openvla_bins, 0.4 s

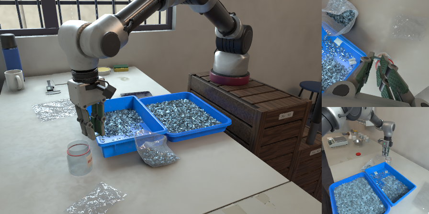R -188 61 702, 0 90 43, -68 32 -66, 18. Camera 477, 2 -91 -41

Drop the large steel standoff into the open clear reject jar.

93 142 129 128 128 128 36
